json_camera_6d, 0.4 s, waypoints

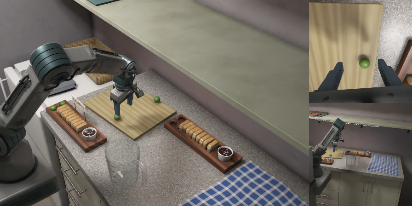R -127 18 1446, -7 68 73, -62 55 -57, 66. Base. Camera 979, 0 -80 -60
{"arm": {"position": [-0.127, 0.018, 1.446], "rotation": [0.785, 0.487, -0.382, -0.616, 0.546, -0.568], "gripper": 0.066}, "base": [0.000, 0.000, 0.000]}

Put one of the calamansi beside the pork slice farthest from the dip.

{"arm": {"position": [-0.156, 0.025, 1.474], "rotation": [0.684, 0.608, -0.403, -0.708, 0.420, -0.568], "gripper": 0.066}, "base": [0.000, 0.000, 0.000]}
